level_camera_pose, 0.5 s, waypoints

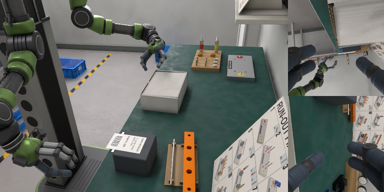R -243 510 501, 88 47 -9, 47 -88 -5, 31, tips 0 -25 146, 12 24 146, -12 24 147. L 3 496 1112, -24 50 -83, 90 -21 -39, 54, tips 0 36 145, 12 -35 146, -12 -35 146. Base. Camera 1417, -3 51 86, 100 7 0
R439627375588547491547412495031t500500500i500500500m500500500 L501624528476550417590479461054t500500500i500500500m500500500 B500500500

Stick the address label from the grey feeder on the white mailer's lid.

R439628375588547491547412495032i500500501m500500501 L501624528476551417590479461055i500499500 B500558501
